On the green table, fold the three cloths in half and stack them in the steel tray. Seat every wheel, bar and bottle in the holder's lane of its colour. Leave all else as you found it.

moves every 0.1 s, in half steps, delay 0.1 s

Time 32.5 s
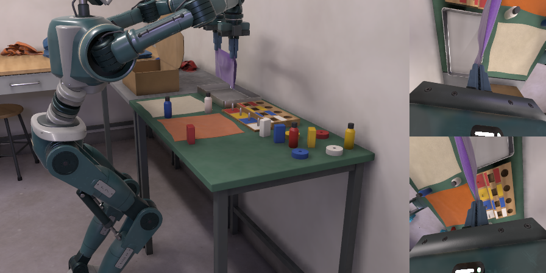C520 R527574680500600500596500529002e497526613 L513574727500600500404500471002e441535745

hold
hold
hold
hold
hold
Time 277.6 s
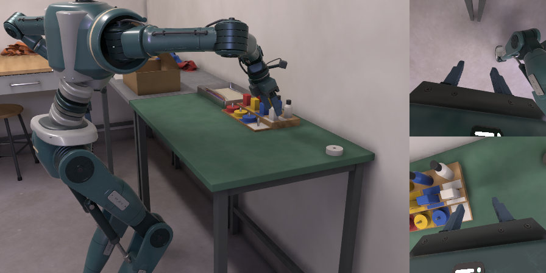C520 R558609620539591516537500407064e518537543 L376651711509600502526499403060e317545707

R562508432500514500504
R564508430500514498500
R566508432500514498505e492502483
R566508431500516500500e495498491
R564508432500516500500
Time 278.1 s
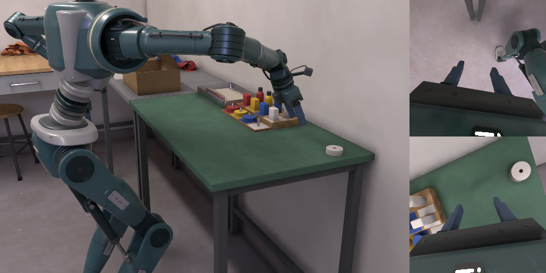C520 R577611600541591510524500403070e515540536 L376651711509600501526499403060e317545707

R564508432498514500500
R562506432498514500500
R562508432500514498500
R562508434500514498503
R552506447500512500500
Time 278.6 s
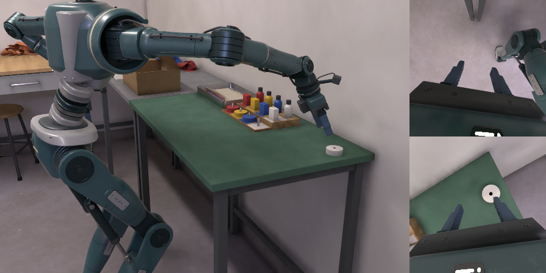C520 R594614581542591504510500401070e515541536 L376651711509600502526499403060e317545707

R535504465500508500500
R517502482
hold
hold
hold
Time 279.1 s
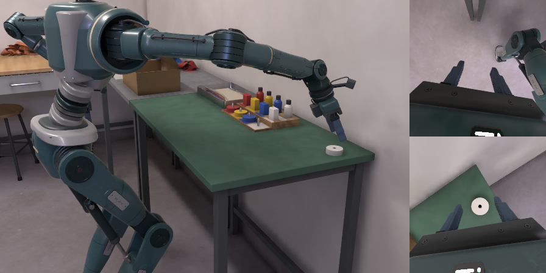C520 R601615575542591502506500400073e516543538 L376651711509600502526499403060e317545707

hold
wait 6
R498520498500502500495
R498540498
R498550498
R498548500
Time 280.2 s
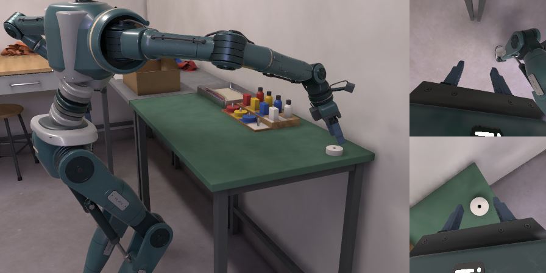C520 R601619574542591502505500400068e516545539 L376651711509600502526499403060e317545707

R498536502
R500524500
hold
hold
R500500502
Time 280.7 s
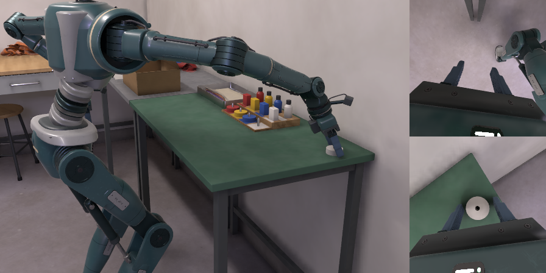C520 R600627574542591502505500400068e517549541 L376651711509600502526499403060e317545707

hold
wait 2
R500500500500500500495
hold
hold
R500500500500500500495
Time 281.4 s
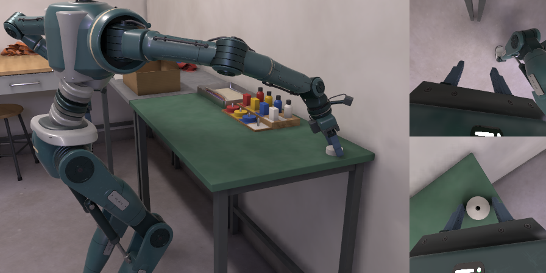C520 R600627574542591502505500400063e517549541 L376651711509600502526499403060e317545707

hold
R500500500500500500495
hold
R500500500500500500495
hold
